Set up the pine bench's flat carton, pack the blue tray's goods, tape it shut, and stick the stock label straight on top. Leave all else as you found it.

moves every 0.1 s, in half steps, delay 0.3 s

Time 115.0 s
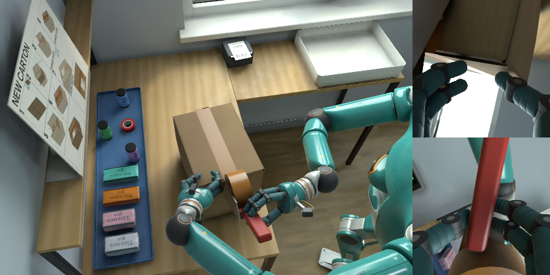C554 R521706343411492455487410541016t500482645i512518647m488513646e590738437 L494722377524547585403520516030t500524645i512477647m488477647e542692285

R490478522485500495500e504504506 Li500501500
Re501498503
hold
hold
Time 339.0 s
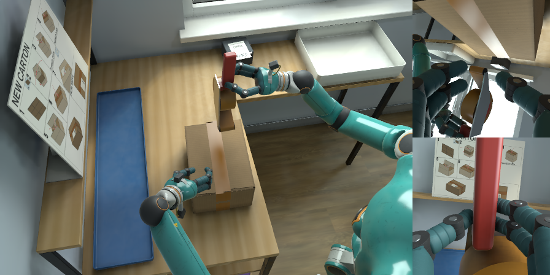C554 R511684438403481486489485598016t500485644i512519647m488517646e615753452 L490722381543552574410522537031t500525646i512477647m488477647e510710281

R500496504
hold
hold
hold
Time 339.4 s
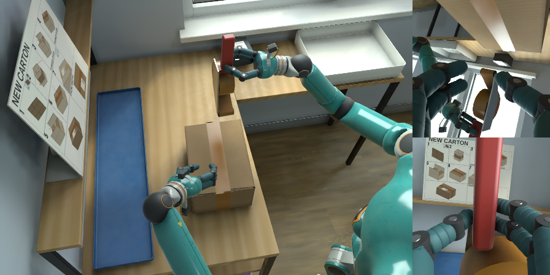C554 R510679447403481487490485598016t500485644i512519647m488517646e617746457 L493716380543552574410522537031t500525646i512477647m488477647e510707278

L500500500
R502498496
hold
hold
hold
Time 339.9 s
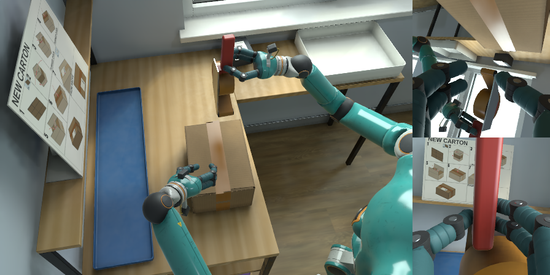C554 R510679447403481487490485598016t500485644i512519647m488517646e617746457 L493716380543552574410522537031t500525646i512477647m488477647e510707278

B501499501
B502496504
R502500501t500524488i500475489m500483493 B505492508
R502500501 B508487513
B511482518
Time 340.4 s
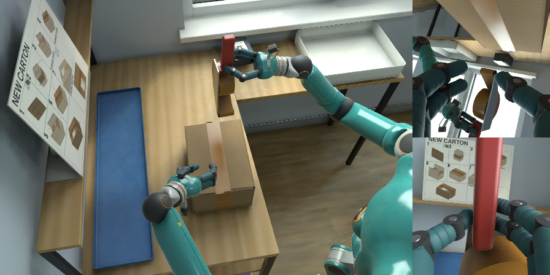C554 R510679447403481487490485598016t500485644i512519647m488517646e617746457 L493716380543552574410522537031t500525646i512477647m488477647e510707278

B514478522
B516474526
B518471529
B520468532
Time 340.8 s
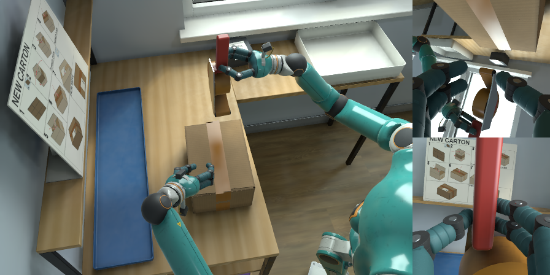C554 R504679448403481483485485598016t500485644i512519647m488517646e609746464 L490716380540552576408522533031t500525646i512477647m488477647e512707280

B521466534
B522465535
B523465536
B523464537
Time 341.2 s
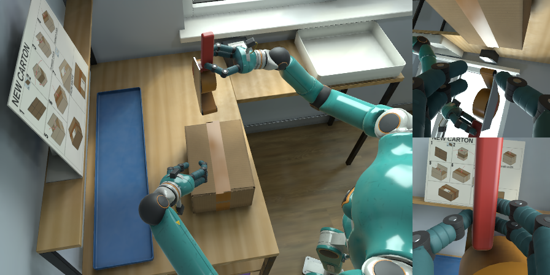C554 R492679451405481474476485596016t500485644i512519647m488516646e594746477 L484716382532552579406522524031t500525646i512477647m488477647e515707285

B523464537
B523464536
B522466534
B520468532
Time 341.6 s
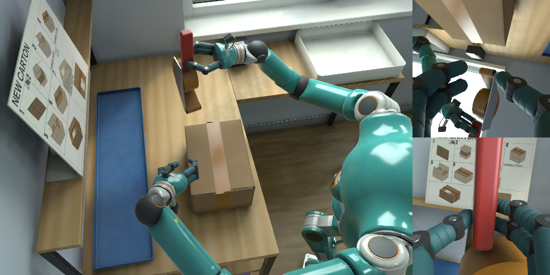C554 R479679452408481465467486593016t500485644i512519647m488517646e580746487 L478716383525552582404522515031t500525646i512477647m488477647e518707288

B518471530
B517474527
B514477523
B512481519
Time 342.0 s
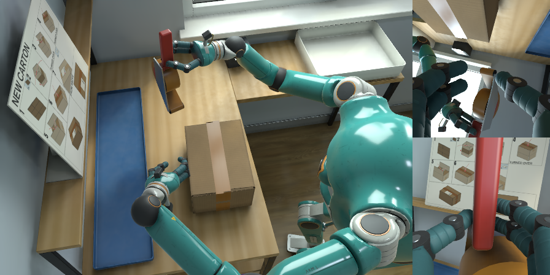C554 R463679453413481455457486589016t500485644i512519647m488517646e558746500 L470716384515552584403522504031t500525646i512477647m488477647e521707295

B509486515
B506490510
B503495505
hold
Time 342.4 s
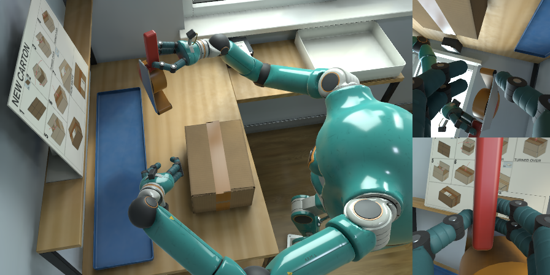C554 R454679452416481449451486586016t500485644i512519647m488517646e546746504 L465716384509552585403522497031t500525646i512477647m488477647e522707298

hold
R508530501510506511500
R514564508521510522500
R518582510526512525500
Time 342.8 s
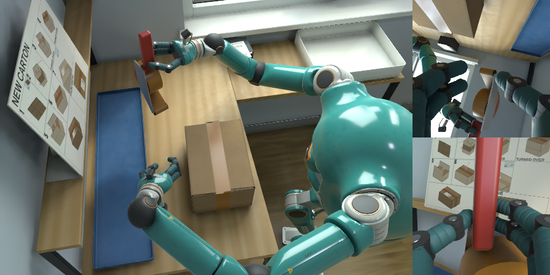C554 R452679452417481448450486585016t500485644i512519647m488517646e545746505 L464716384508552585403522496031t500525646i512477647m488477647e522707298

R520576509526512526500
R518576508526512526500
R518576510526512525500
R516574513526508525500
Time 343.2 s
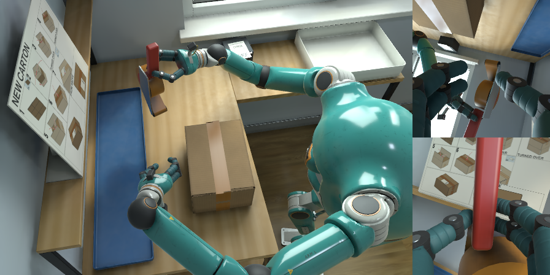C554 R455693453416477451460466585016t500485644i512519647m488516646e556757508 L464716384508552585403522496031t500525646i512477647m488477647e522707298

R514570517528504525500
R513566521531500524500
R512562523532496523500
R510558526531494520500e516404557
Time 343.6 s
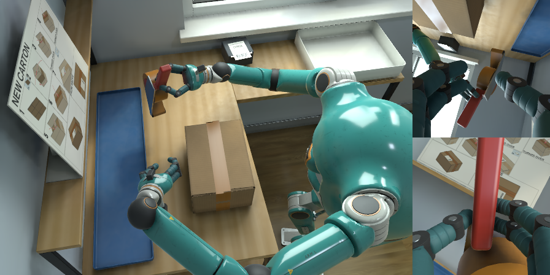C554 R459709456418471452474444578016t500484644i512519647m488516646e569758516 L464716383508552585403522496031t500525646i512477647m488477647e522707298

R512552527531492520500
R511550529531488518500
R512546532534488517500
R513546534535486515500
